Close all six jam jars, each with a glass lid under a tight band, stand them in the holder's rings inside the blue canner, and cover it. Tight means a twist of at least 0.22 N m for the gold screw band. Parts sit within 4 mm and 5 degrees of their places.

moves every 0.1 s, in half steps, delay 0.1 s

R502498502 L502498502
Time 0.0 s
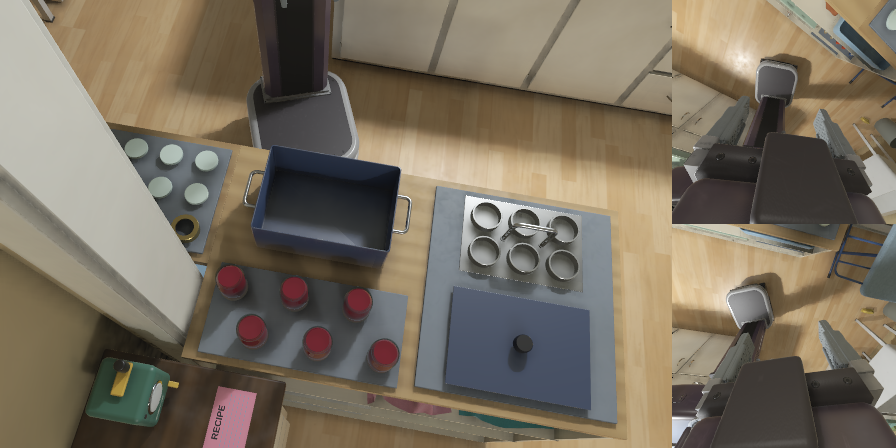C567 R403697458500600500402500480094e428590498 L494702458500600500402500480094e516596502

L502498502 B503501498
B510504493
R504498500 B521507486
B532510478
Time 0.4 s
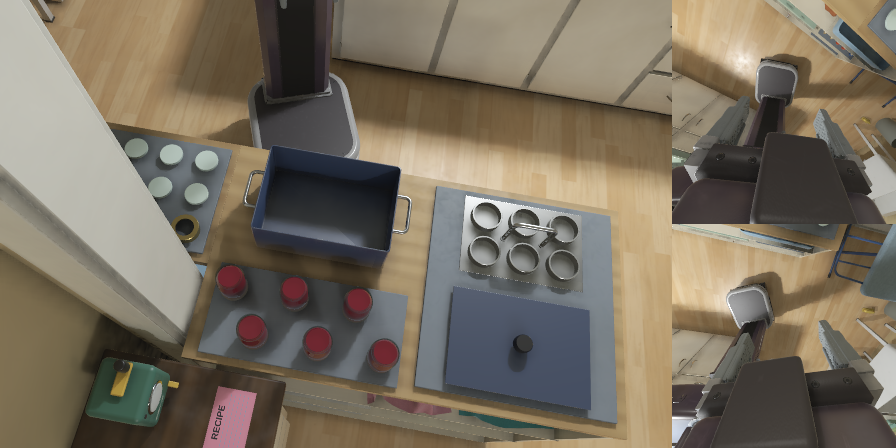C567 R403697457500600500402500481094e428590497 L493702457500600500402500481094e517596500

B540513472
B548516467
B555517463
B560519459
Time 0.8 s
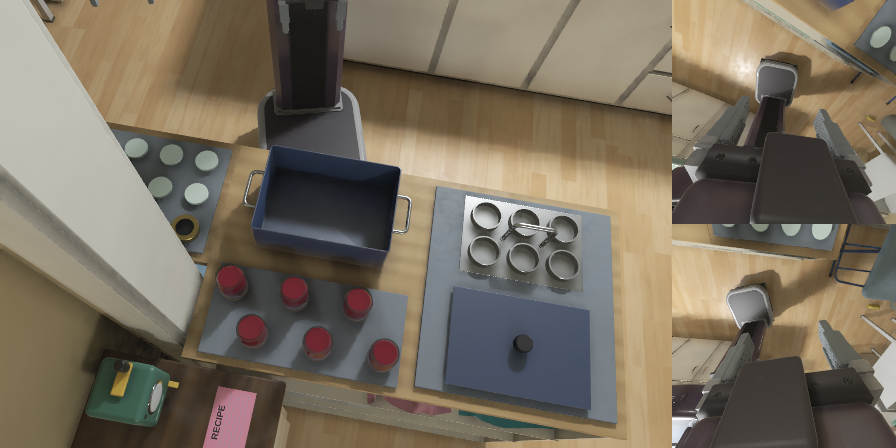C567 R406697445500600500400500491094e435590482 L496702435500600500400500492094e523596476

B562520458
B563520458
B563519457
B559518459
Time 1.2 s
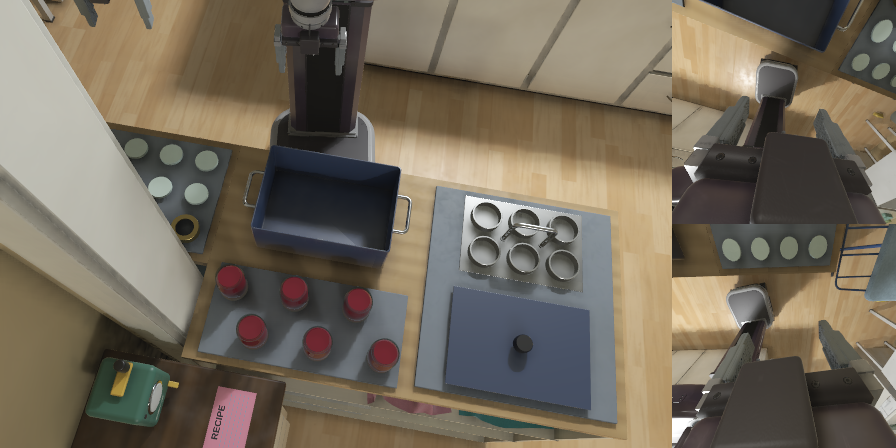C567 R407697432500600500400500503094e439590468 L495702412500600500400500503094e526596453

B555517463
B549516467
B539513473
B530510479
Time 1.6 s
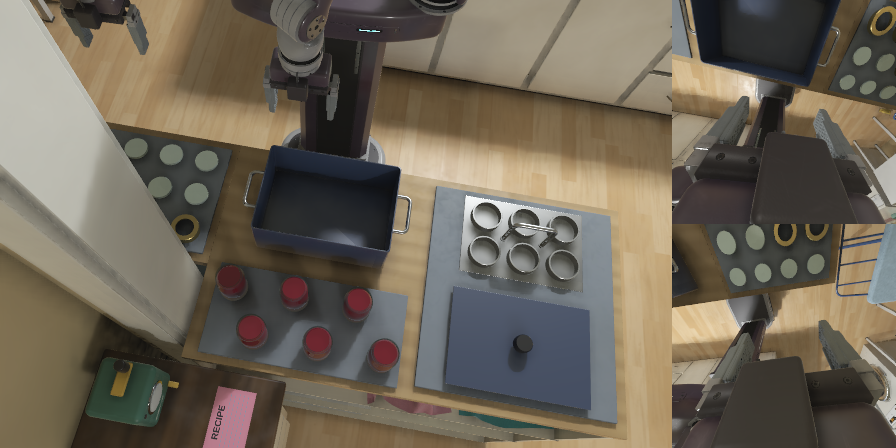C567 R406697420500600500401500514094e443590452 L492702390500600501401500514094e528596427

B521507486
B510503493
hold
hold
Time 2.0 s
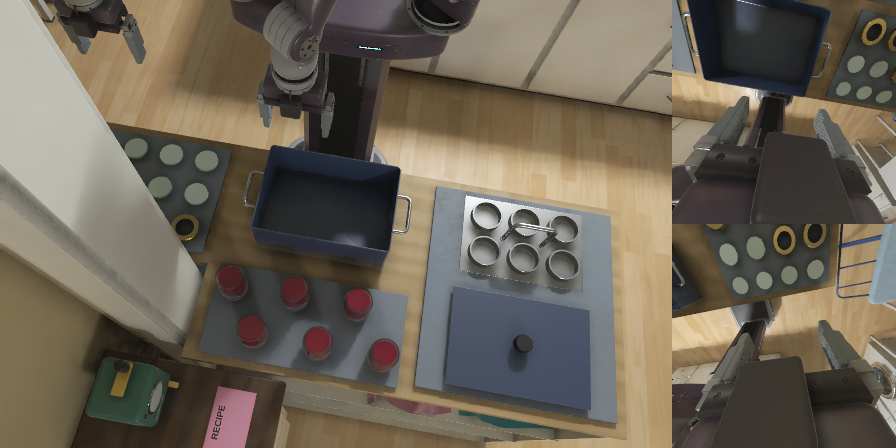C567 R406697416500600500401500517094e444589445 L490702383500600501402500517094e527596417

hold
hold
hold
hold
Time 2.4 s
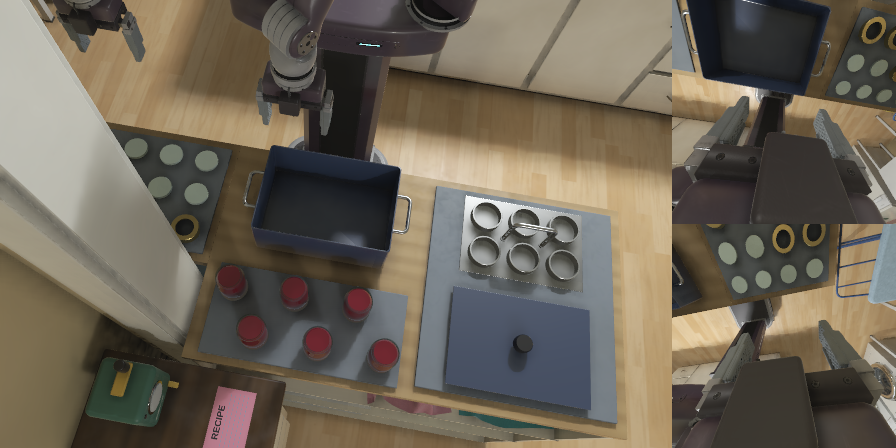C567 R406697417500600500401500517094e443590445 L490702384500600500402500517094e527596416

hold
hold
hold
R504504502 L504504502
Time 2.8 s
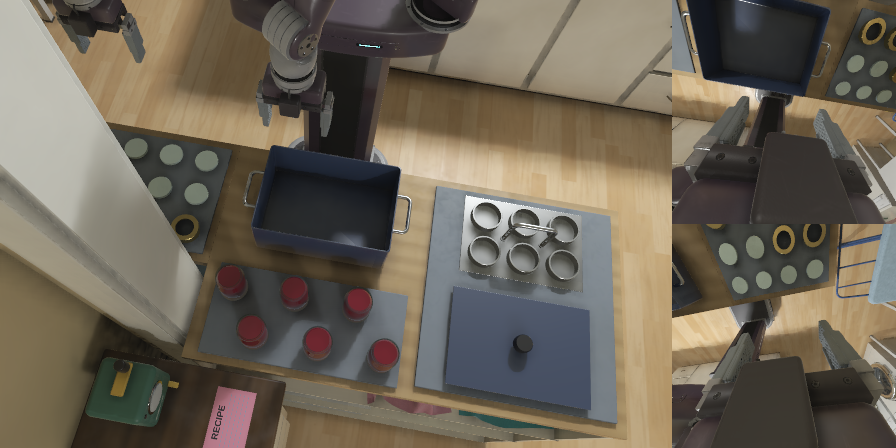C567 R406697417500600500401500517094e443590445 L490702384500600501401500517094e527596416

R504518500e500518500 L504518500e500518500
R504534500e500536500 L502534500e500536500
R502544500e498544500 L502546500e498546498
R502546502e496544498 L502548502e498544498
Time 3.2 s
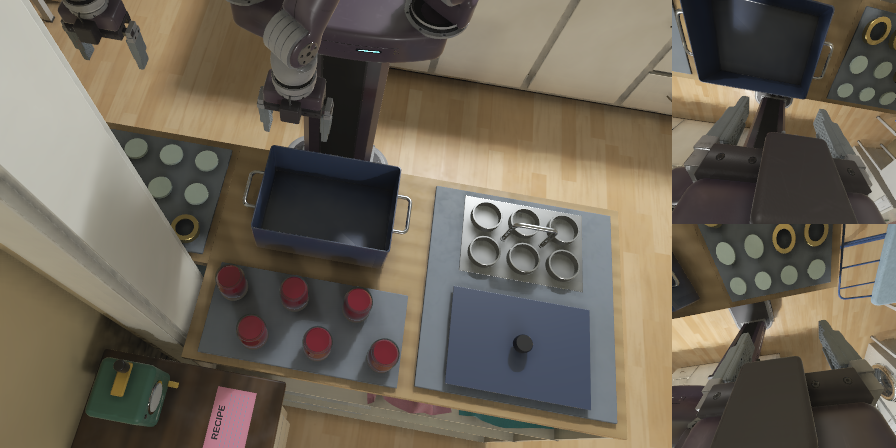C567 R406703417500600500401500517094e443594444 L490708384500600501401500517094e527600416

R502544502e498544498 L504546502e498544498
R504540502e500542500 L504542502e500542500
R504538502e500540500 L504538502e500542500
R504534502e502540502 L504534502e502538502
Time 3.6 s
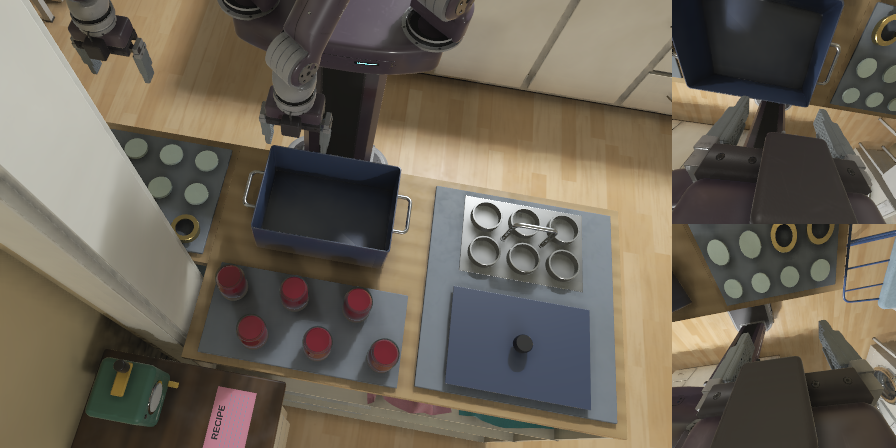C567 R406713417500600500401500517094e442603444 L490718384500600501402500517094e526610416

R502520500e507534507 L502522502e505532506
R502508502
hold
hold
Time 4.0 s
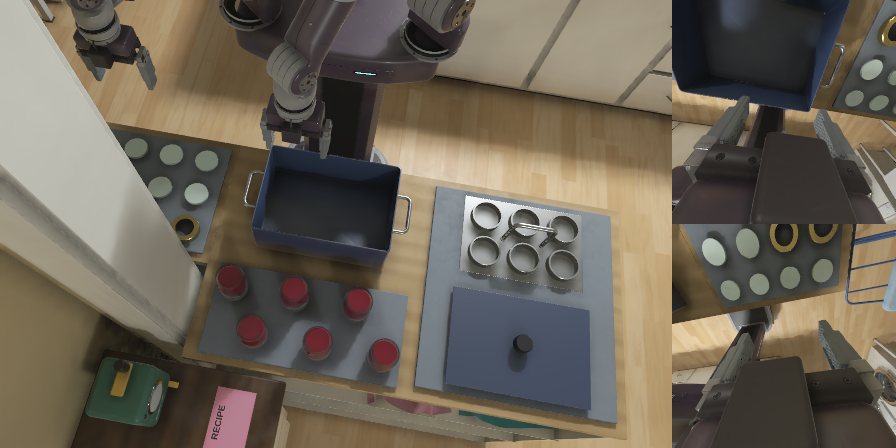C567 R406717417500600500401500517094e444610445 L490722384500600500402500517094e527616417

hold
hold
R514512495 L501504482498504500500
R527528488500498500492 L499512460494508501500
R544552480500496500500 L494520429492516503500
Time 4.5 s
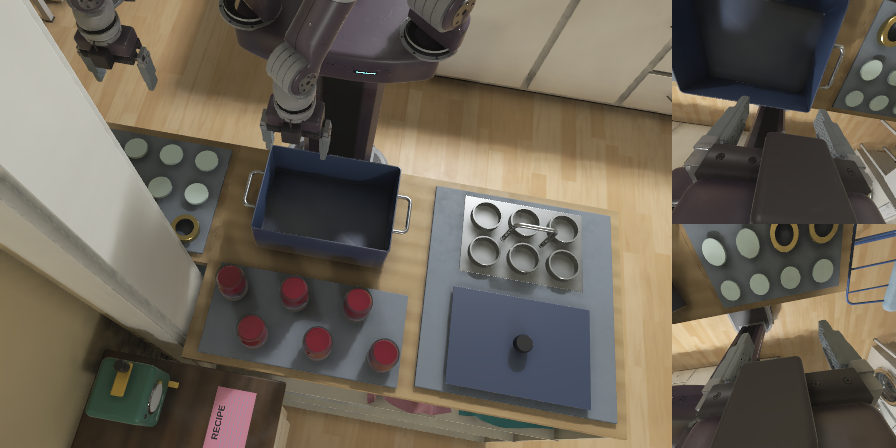C567 R407718416500600500401500517094e443610444 L490722382500600500402500518094e527617416

R560572473500494500494 L486528404488522503497
R569584468500494500500 L475534390484524505500
R573588466498492500494 L463538385483526507500
R575590466498492500500 L451538388483528507500
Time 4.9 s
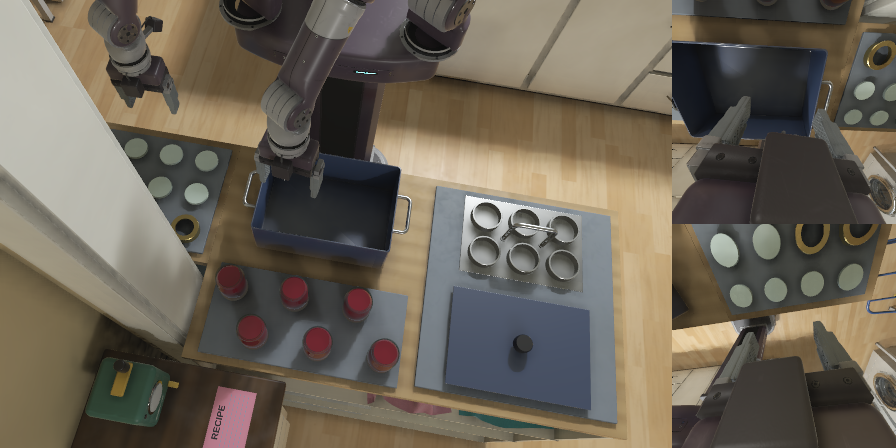C567 R418733410500600501401500514080e440615434 L486728364497600492405500532091e522624405

R573586468498494500496 L443536393481528508496
R564576473498494500500 L432536402481528510500
R552560478 L427534412483526511500
R539544487498496500500 L430530426485524509500
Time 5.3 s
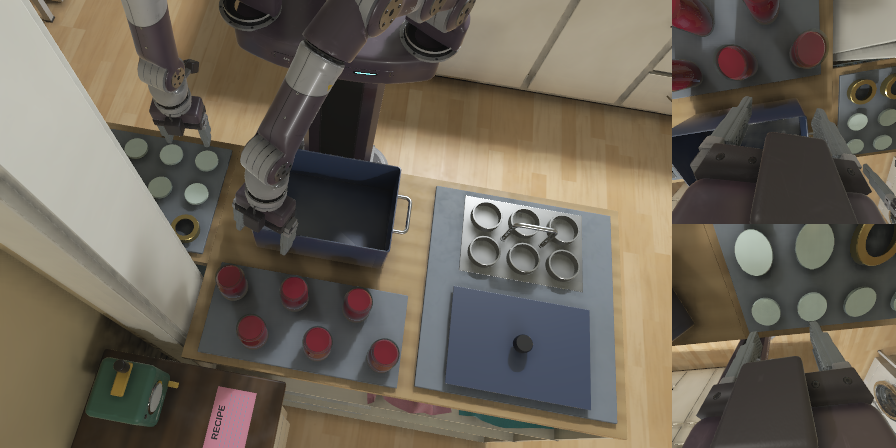C567 R432752403500600501400499508070e440627416 L473737340489598483414499551087e516640393

R525526492 L440522445487518507500
R512510497 L457514464489512507500
R508502503498500500497 L472508478494508505500
R504500502498500500497 L485502489496504504500
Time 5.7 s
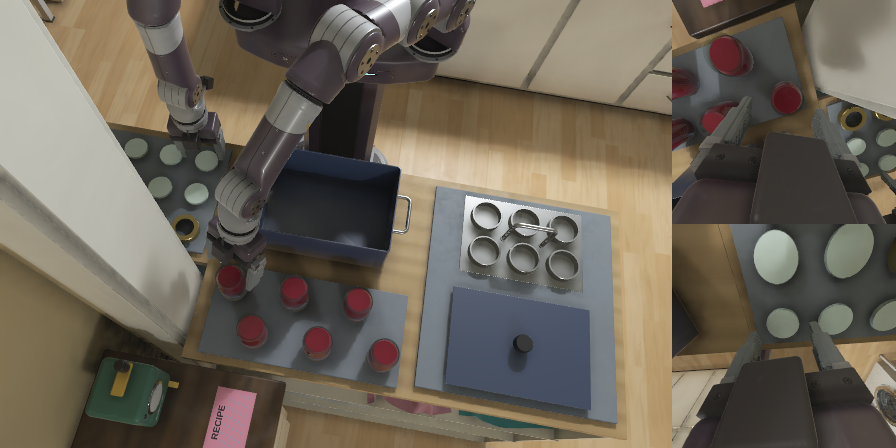C567 R437759400500600501400500507070e442633410 L460742328482596478422500563087e510655387

hold
R502498502
hold
hold
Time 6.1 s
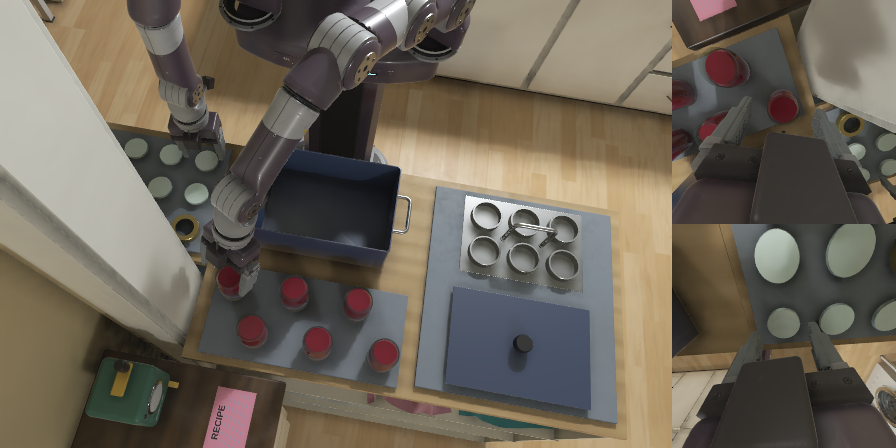C567 R437759400500600500400500507067e442633410 L457743326480595477423500564087e509657387

hold
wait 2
L504496504
R504496502
L504496502
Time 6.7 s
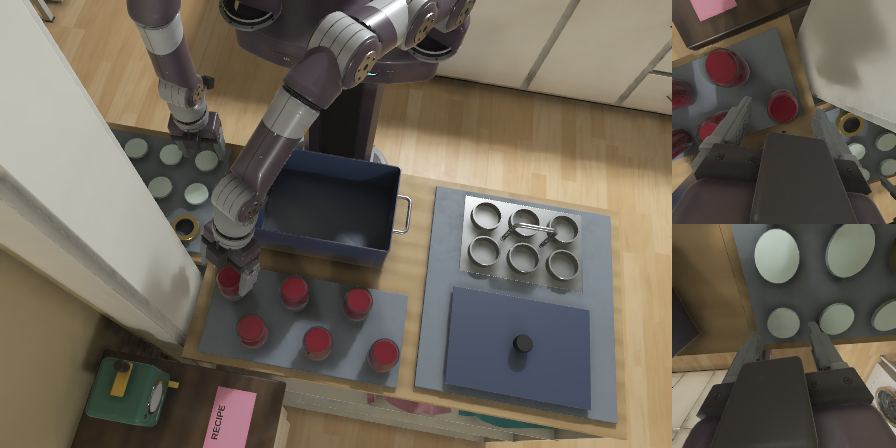C567 R437759400500600500400500507067e442633410 L457743326480595476423500564087e509657387

hold
hold
L502514502
R502500500 L502530504
R500510498 L502544504
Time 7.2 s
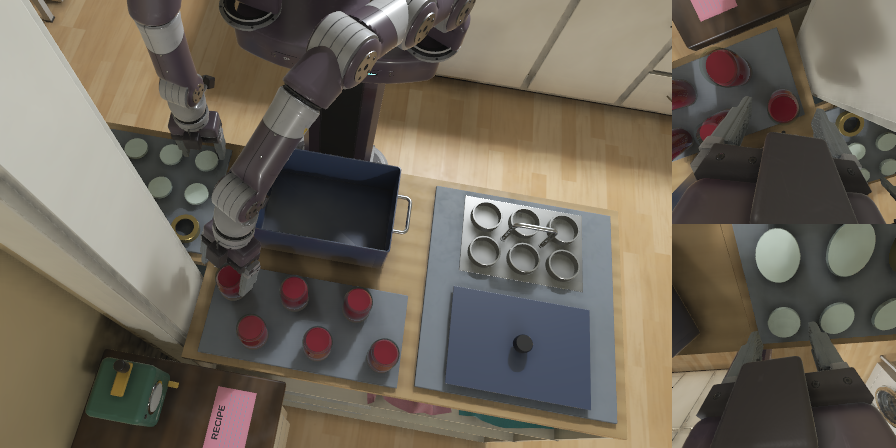C567 R438758400500600500400500507067e442633410 L458744326480595476423500564087e509657387

R500520496 L502548504
R500530498e497532492 L502546502500502500500e496522496
R502532500e500534498 L502538502e493526493
R504522502e500524500 L502524502e498520496
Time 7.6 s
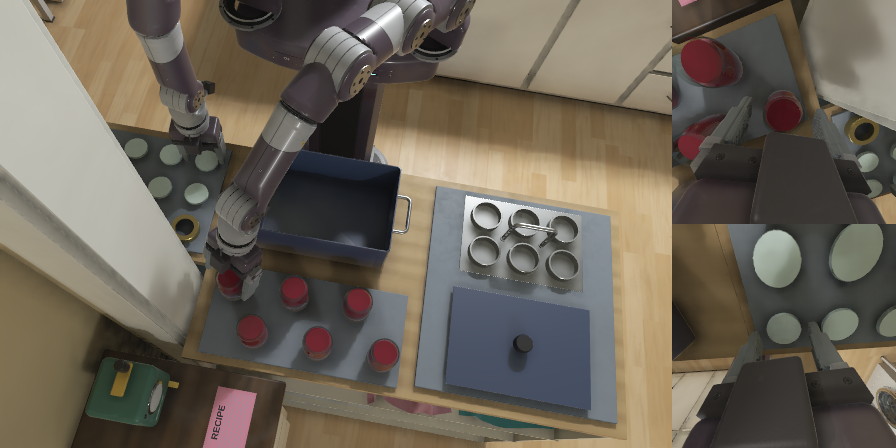C567 R437763399500600500400500507067e441637408 L457754326480595477424500565087e508664385

R504508502500500500478e500512500 L502510502500500502463e500510498
R502500502 Le498506498
hold
hold
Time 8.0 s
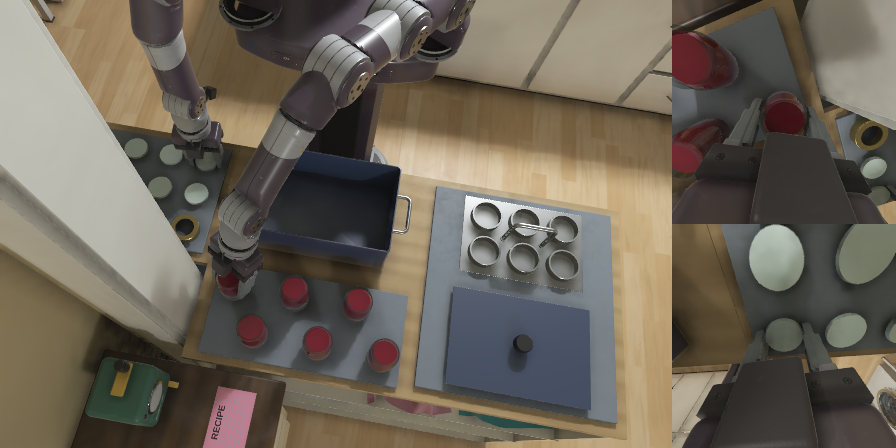C567 R437766399500600500400500507050e441641408 L457758326480595477424499565058e508666385

hold
R502498502500500500494
R502496502 L502498502500500500490
R498484502500504500500
R488466503500510500500e490470505 L502494502e500506500
R463448507500526502500e475454516 L504478502e500500500
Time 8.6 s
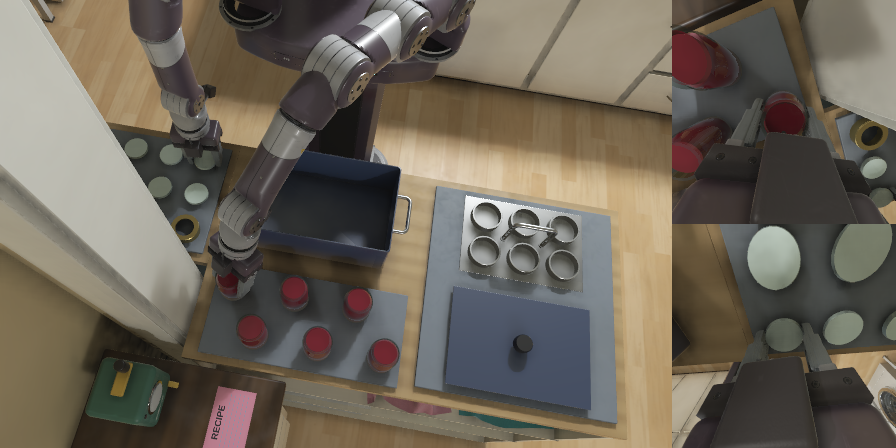C567 R437764399500600500400500509050e441639408 L457758326480595477424500565057e508666385

R439436511500544500500e468446542 L502452502e505470508
R425432514500556500500e469450558 L505416508
R420430515502560500500 L508388519498502500500
R426440516502556502500 L519380540500506500500
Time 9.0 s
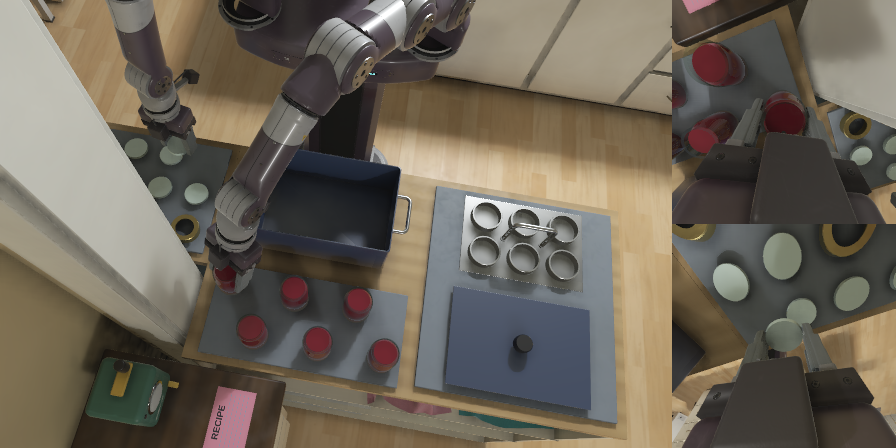C567 R423751401501600499409501542050e435628417 L458745327480595477424500565057e509659386

R439452513502546502500 L529386561500510500500
R459466509502532502500 L539420588500516498500
R476478504500520502500 L545456612502520498500
R488488501 L541480630502522500500
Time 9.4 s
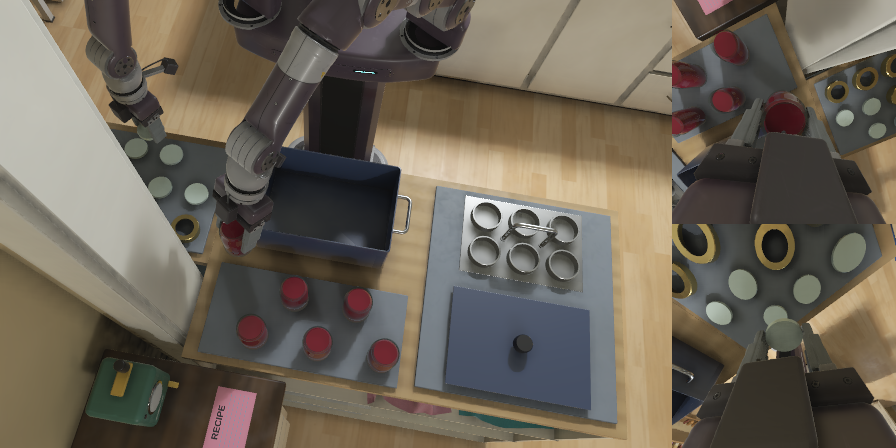C567 R411742404500600500426500567050e432623426 L464726342478595478430500572057e515636396

L529490637502524498500
R502498502 L508496639502524498500
L488500640502524498500
L473508634502524500500
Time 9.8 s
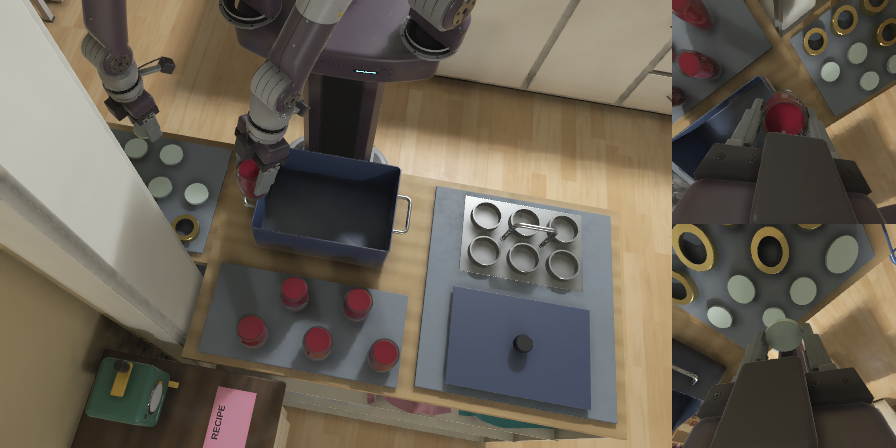C567 R410741404500600500427500568050e432622426 L468724371474595482443501582057e521621412

L463524627502522500500
L465558603502518500500
L471588582502514500500
L484596551502508500500
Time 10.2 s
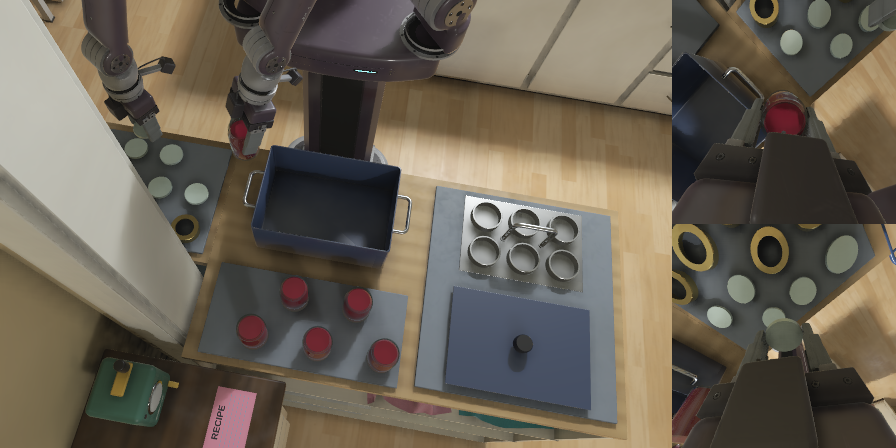C567 R410741404500600500427500568050e432622426 L461734395473595486456501590057e515621422

L496586526
L501562512500502502500
L503536506
L504516504
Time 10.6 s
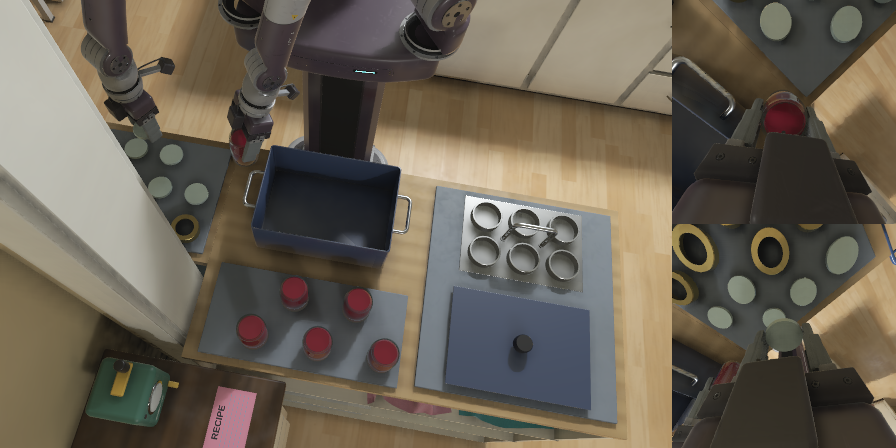C567 R410741404500600500427500568050e432622426 L460750400472595487459500591057e504633420

R502498504500502500500 L504504502500500500500
R502498502
hold
L502500502
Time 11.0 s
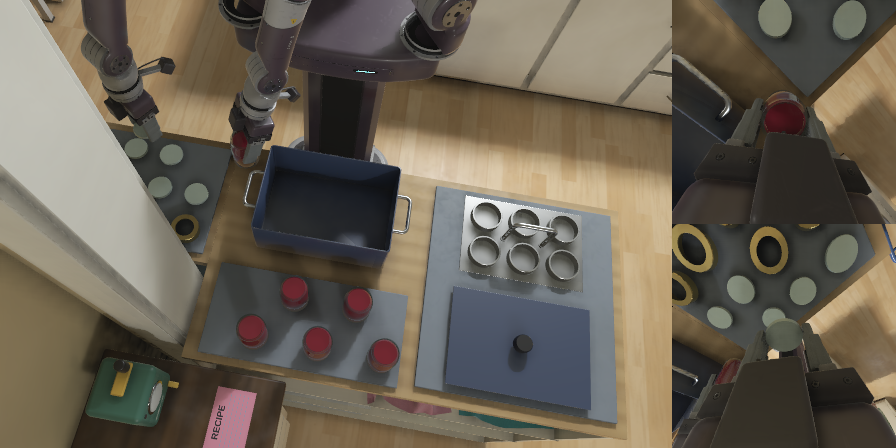C567 R410741404500600500428500569050e432622426 L460752400472595487459500591057e503634419

L504512502
L504524502
L502528502
L502524502
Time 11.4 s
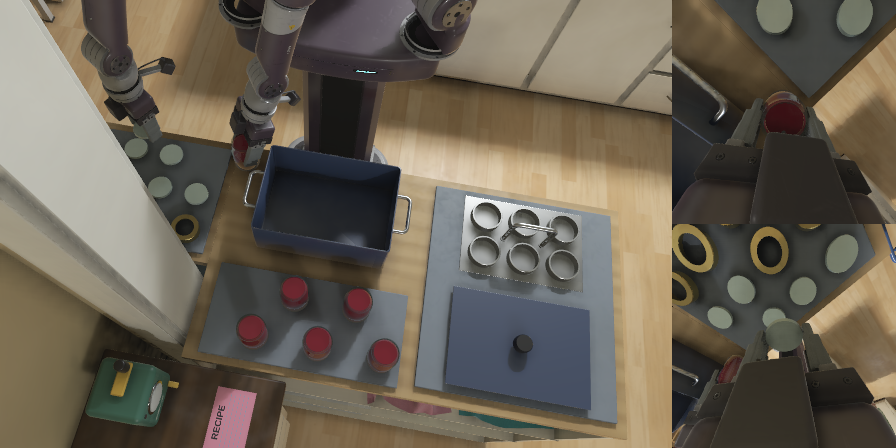C567 R410741404500600500428500569050e432622426 L460756400472595487459500591057e502637419

L504516502
L504508502
hold
L502500500500500500521
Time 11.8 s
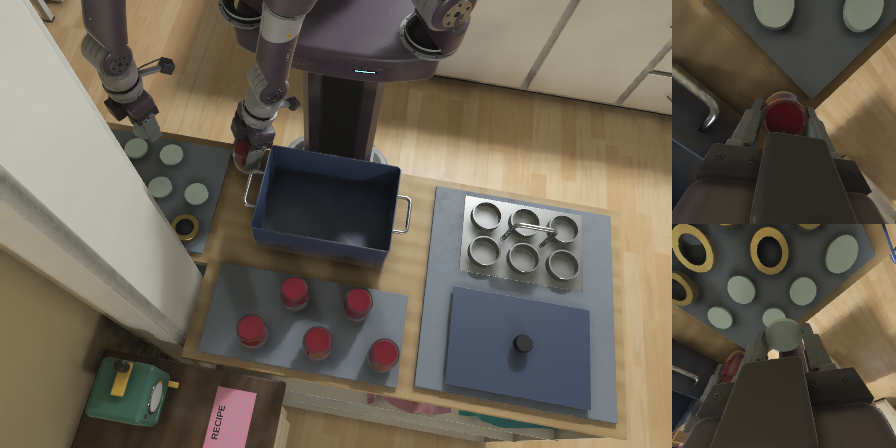C567 R410741404500600500428500569050e432622426 L460760400472595487459500591057e500640418

L502500500
hold
hold
L504496502
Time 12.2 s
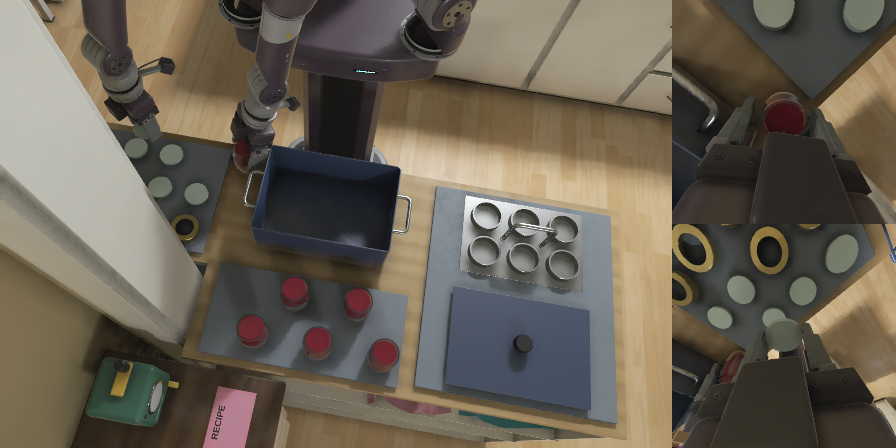C567 R410741404500600500428500569050e432622426 L460760400472595487459500591078e499641418

L504480502
L504460500
L502430496
R506498500 L501406486500496500500
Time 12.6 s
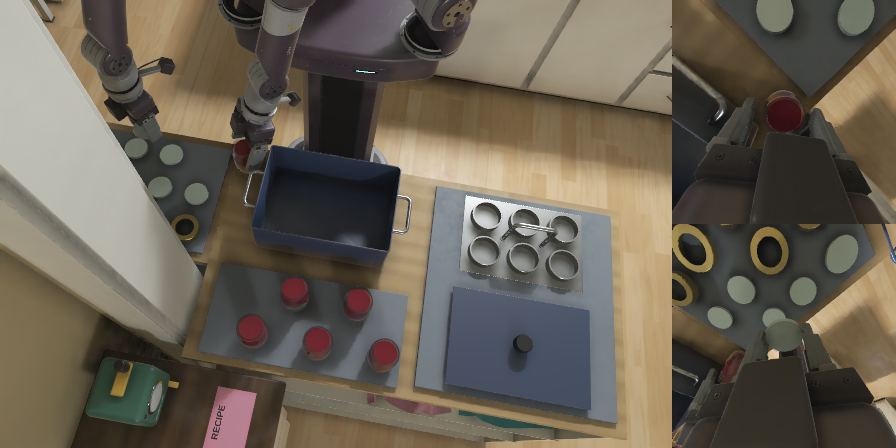C567 R410741404500600500428500569050e432622426 L460754400472595487459500591078e501637419

R518498500500506500500 L503400460500492498500
R537498495500514500500 L504410430502486496503
R565502489500524500500 L506442404502480496500
R588504483500534500500 L507474386502476494500
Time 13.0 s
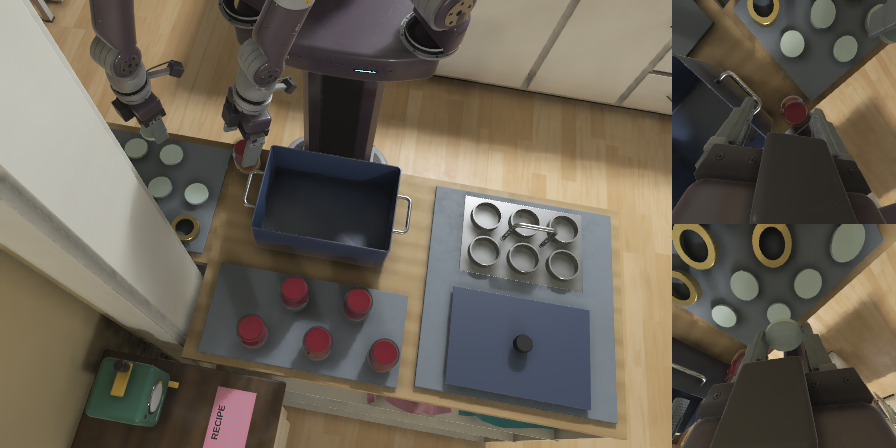C567 R415741403500600500433500574050e434622425 L460734390474596486452500588081e512625419

R602506480500540500500 L514500377502474494500
R606506481498542498500 L524512378502472496500
R596504486498538498500 L538516381502472496500
R579502491500530498500 L552518386502472496503
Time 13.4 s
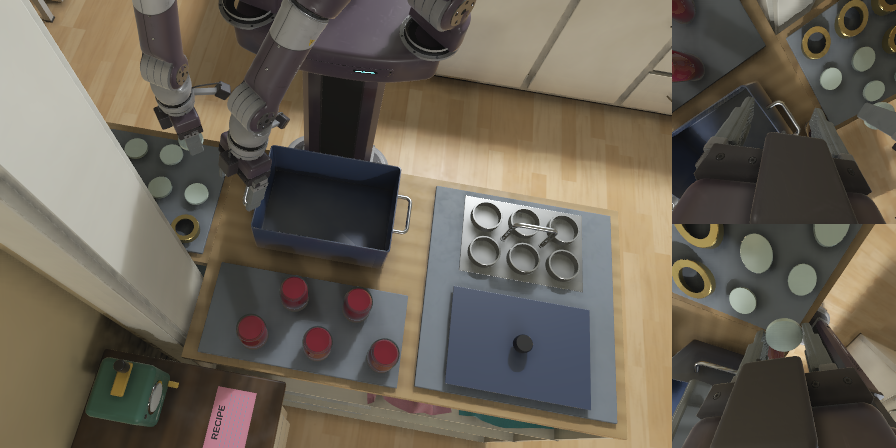C567 R436743398499600501458499591050e445621421 L463735364480597485436499577081e513631407

R555500493498520498500 L559516391500472496500
R534500497498514498500 L565518393500472496500
R518500500 L571518398502474496500
L572516404502474496500
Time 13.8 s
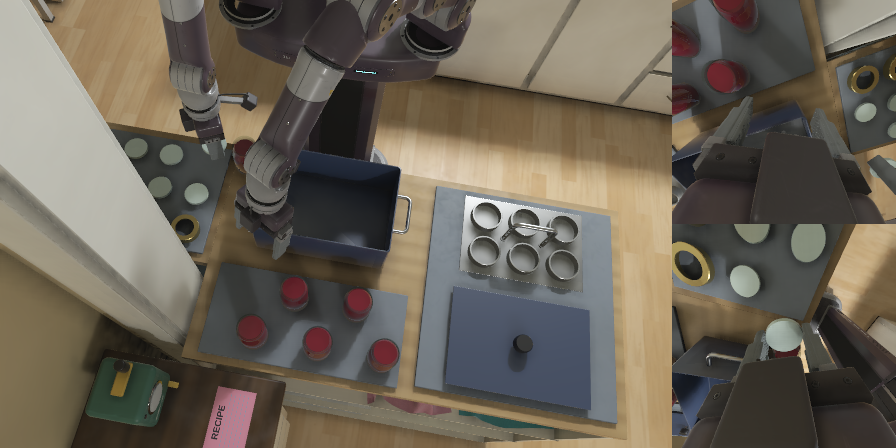C567 R446743397500600500471500596050e453621418 L475739340486598484422499563084e516639394

L565512419502478496500
L555510436500482498500
L540508455500486498500
L526504472500492498500
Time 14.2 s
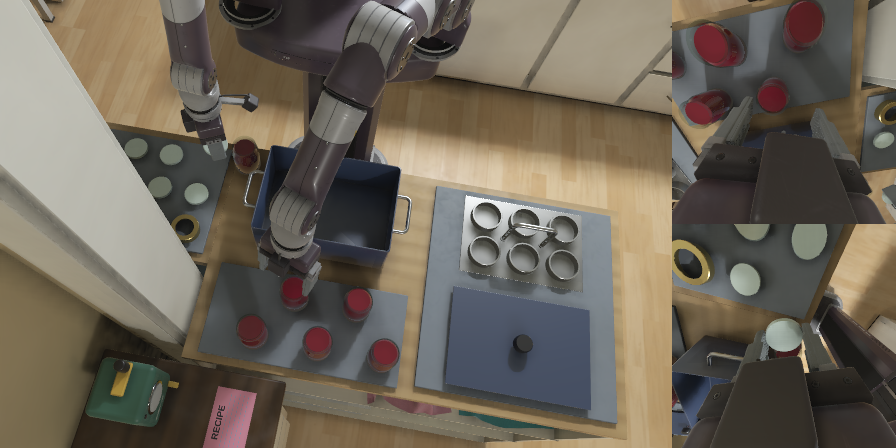C567 R447744396500600500471500596050e453621418 L487742324491598485414499551084e522647383

L515502487
L506500497498498500500
hold
hold
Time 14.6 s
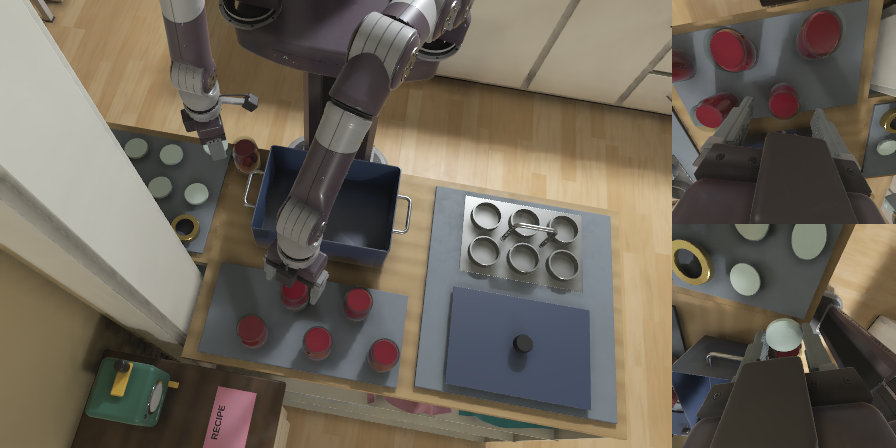C567 R447744396500600500471500596050e453621418 L489742321492599485412500548084e523650381

R516498505 L502512504
R533500509 L501528506
R549500514 L501544506
R557500517 L502550504
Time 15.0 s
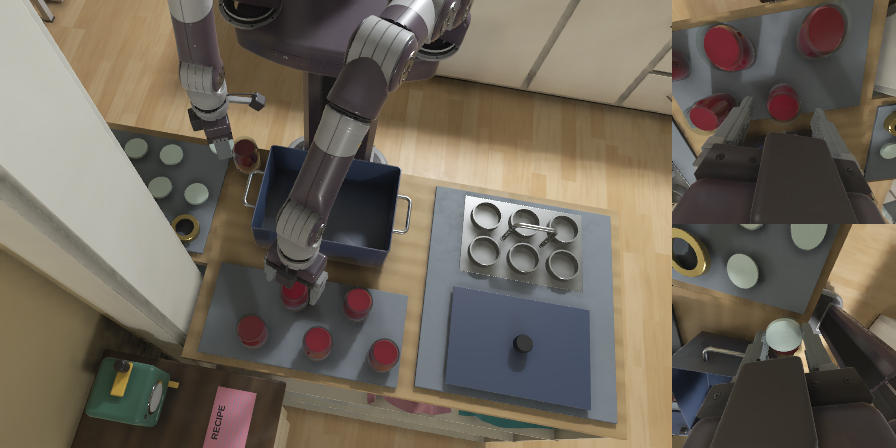C567 R451744397500600500471500596050e455621418 L489747321492599485412500548084e523651381

R549504514 L502546504
R537508511 L502538504
R519512508 L500524502
R508514505 L500510502500500500465
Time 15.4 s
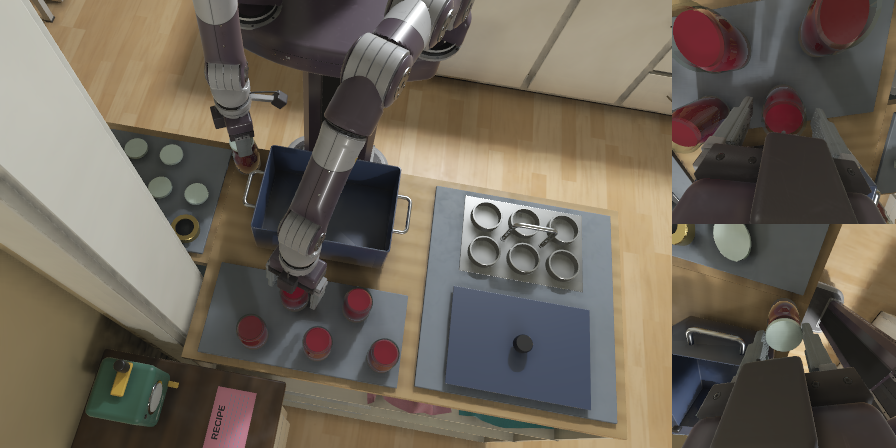C567 R460745400500600500471500596050e462621418 L489756322492599485412500548084e522658379

R502514502 L500502502
R500512502
R500508502
R502506502
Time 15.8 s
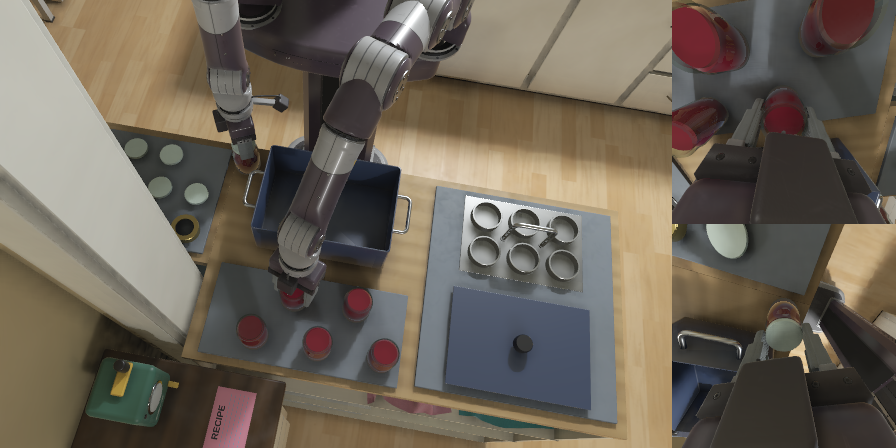C567 R461749400500600500471500596050e462624415 L489757321492599485412500548056e521659378

L502498502500500500492
R502502502500500500516
hold
hold
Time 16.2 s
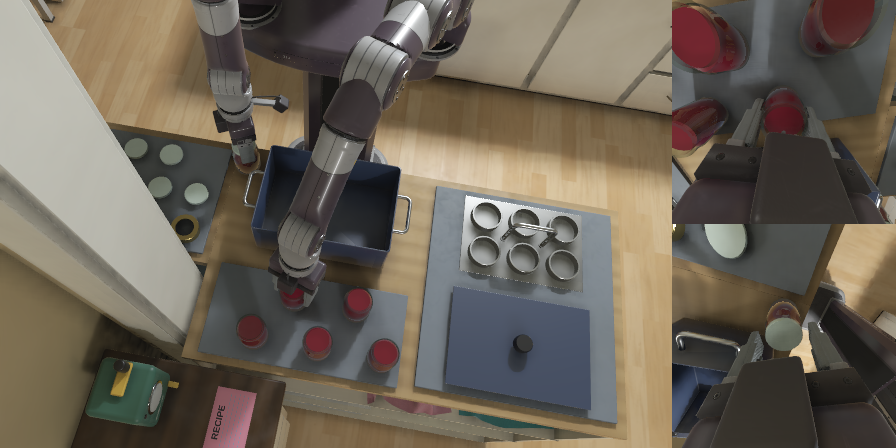C567 R461749400500600500471500596066e462624414 L489757321492599485412500548056e521659378

hold
L502496502
L502480502
R500496502 L500456504498502500500
R496482502500498500500 L493422507
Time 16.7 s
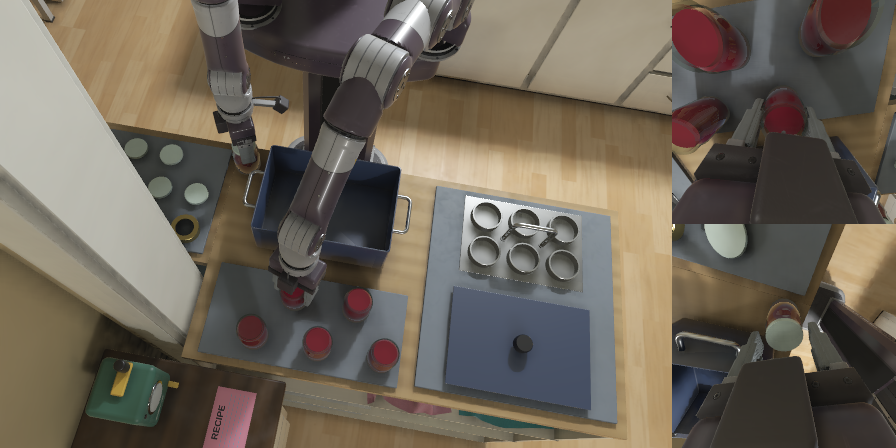C567 R461749400500600500471500596066e462624414 L489755321492599485412500548056e522658379

R484470499500492500500 L483396517500504500500
R447478490500474500500 L461388535500510500500
R407498480500456500503 L440400551500516500500
R384516466500446500500 L416430567502522500500
